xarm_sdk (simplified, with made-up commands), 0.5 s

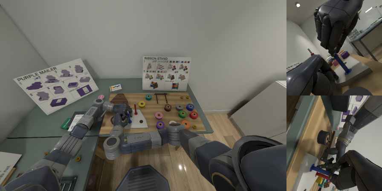R 436 41 93, 57 -65 -50, 76 66 0, 0, tips 17 40 122, 17 56 124, 6 44 71, -10 41 63, -21 40 57. L 485 24 29, -17 -63 -76, 21 73 -65, 0, tips 21 -44 80, 17 -48 124, 6 -44 75, -10 -40 66, -23 -38 59. Base. Camera 108 -10 644, 67 -10 -73, -15 -99 0
right.set_servo_cartesian([436.1, 41.0, 93.1, 179.7, 60.1, 130.6])
right.set_gripper_position(0)
right.move_thumb(17.2, 39.8, 122.5)
right.move_index(16.9, 56.1, 124.4)
right.move_middle(6.3, 43.8, 70.6)
right.move_ring(-9.9, 41.1, 62.9)
right.move_little(-21.2, 39.5, 57.0)
left.set_servo_cartesian([484.6, 24.3, 28.5, -139.4, 0.5, 164.7])
left.set_gripper_position(0)
left.move_thumb(21.3, -44.2, 80.1)
left.move_index(17.1, -47.8, 124.4)
left.move_middle(5.9, -43.6, 74.7)
left.move_ring(-9.8, -40.3, 66.0)
left.move_little(-22.7, -38.5, 59.4)
base.move(0.0, 0.0, 0.0)

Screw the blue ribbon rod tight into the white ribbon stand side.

right.set_servo_cartesian([440.0, 36.5, 92.7, 179.6, 60.2, 134.8])
right.set_gripper_position(108)
right.move_thumb(15.0, 27.4, 123.7)
right.move_index(14.9, 67.1, 126.4)
right.move_middle(6.3, 43.8, 73.3)
right.move_ring(-9.9, 40.0, 65.7)
right.move_little(-20.6, 39.5, 59.5)
left.set_servo_cartesian([484.1, 24.3, 16.8, -140.2, 0.0, 164.8])
left.move_thumb(21.0, -43.9, 79.8)
left.move_index(19.1, -36.7, 119.4)
left.move_ring(-10.2, -40.5, 65.6)
left.move_little(-22.7, -38.5, 59.3)
base.move(0.0, -0.1, 0.0)
